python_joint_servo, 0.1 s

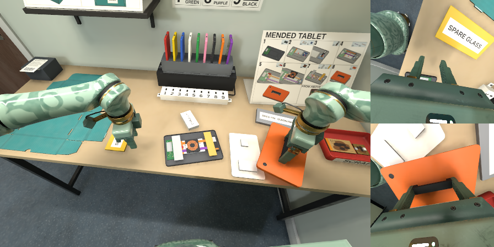R joints 104 73 -117 119 -125 84 -31, 394 -359 69, 0 -2 -100, 81 -58 1, 89. L joints 84 37 -91 104 -134 100 131, 465 149 71, 1 -1 -100, 100 6 1, 40. Torso joints 305. Base. Head -4 52. Camera 155 -6 534, 62 -5 -78, -7 -100 0
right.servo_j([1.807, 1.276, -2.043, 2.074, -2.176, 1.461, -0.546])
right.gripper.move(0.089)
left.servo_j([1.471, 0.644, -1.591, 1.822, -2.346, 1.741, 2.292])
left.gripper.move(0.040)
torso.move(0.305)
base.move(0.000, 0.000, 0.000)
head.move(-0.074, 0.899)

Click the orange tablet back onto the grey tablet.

right.servo_j([1.746, 1.143, -1.974, 2.090, -2.193, 1.475, -0.146])
right.gripper.move(0.079)
left.servo_j([1.471, 0.645, -1.591, 1.822, -2.345, 1.740, 2.291])
head.move(-0.073, 0.900)
